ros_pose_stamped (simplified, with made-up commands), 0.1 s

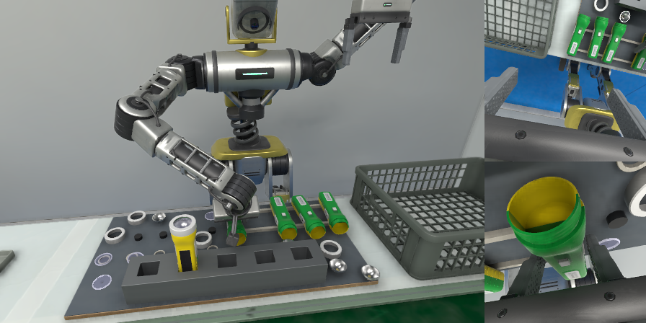R 343 -97 40, -59 -2 -81, 4 -100 0, 50. L 326 237 452, 0 0 -100, 0 -100 0, 110. Base. Camera 957 -138 520, -89 10 -44, 12 99 -2
right_pose: {position: {x: 0.3434, y: -0.0968, z: 0.0400}, orientation: {x: 0.951, y: 0.017, z: -0.309, w: 0.006}}
right_gripper: {position: 0.0502}
left_pose: {position: {x: 0.3264, y: 0.2371, z: 0.4522}, orientation: {x: 1.000, y: 0.000, z: 0.000, w: 0.000}}
left_gripper: {position: 0.1100}
base: {forward: 0.0000, left: 0.0000, turn_left: 0.000}

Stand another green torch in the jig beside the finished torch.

right_pose: {position: {x: 0.3434, y: -0.0968, z: 0.0340}, orientation: {x: 0.951, y: 0.017, z: -0.309, w: 0.006}}
left_pose: {position: {x: 0.3263, y: 0.2371, z: 0.4522}, orientation: {x: 1.000, y: 0.000, z: 0.000, w: 0.000}}
